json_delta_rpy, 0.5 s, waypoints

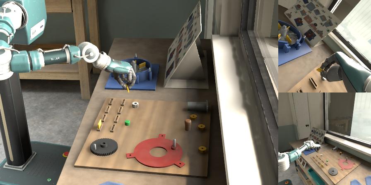R 593 -202 85, 19 10 -98, 84 49 21, 0, tips 15 40 125, 24 54 126, 6 55 125, -10 43 56, -22 41 51. Base. Camera 1097 -1705 906, -25 84 -47, 96 27 -3

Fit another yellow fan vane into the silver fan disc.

{"arm": {"position": {"x": -11.0, "y": 199.9, "z": 5.9}, "rotation": {"roll": -3.4, "pitch": -12.6, "yaw": 22.6}, "thumb": {"thumb_x": 1.1, "thumb_y": 10.6, "thumb_z": -3.9}, "index": {"index_x": -0.7, "index_y": -5.3, "index_z": -2.2}, "middle": {"middle_x": 0.2, "middle_y": -3.5, "middle_z": -1.7}, "ring": {"ring_x": -0.1, "ring_y": 0.2, "ring_z": -0.1}, "little": {"little_x": 0.3, "little_y": 0.0, "little_z": -0.1}}}
